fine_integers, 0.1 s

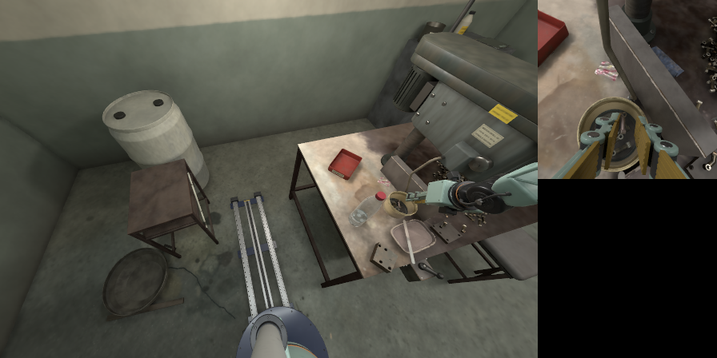R 725 488 126, 25 38 -89, 85 -53 1, 26. Base. Camera -2 279 841, 14 55 -83, 97 -24 0
72519,48806,12643,-25028,-13861,-6064,2562,0,0,0

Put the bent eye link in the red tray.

73245,44295,13643,-25719,-12932,-6037,2562,-4,-7,0
